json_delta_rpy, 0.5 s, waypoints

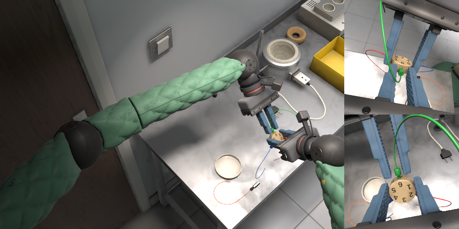R 712 -397 190, 56 45 -70, 63 -77 1, 39. L 734 -378 209, -55 -45 -70, -69 72 7, 16. Camera 158 -187 1190, 52 9 -85, 8 -100 -6

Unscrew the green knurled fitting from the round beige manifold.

{"right": {"position": {"x": 0.0, "y": 0.1, "z": -0.1}, "grip": 0.27}, "left": {"position": {"x": -0.2, "y": -0.5, "z": -0.4}, "rotation": {"roll": -19.2, "pitch": -25.8, "yaw": -28.4}, "grip": 0.00}}
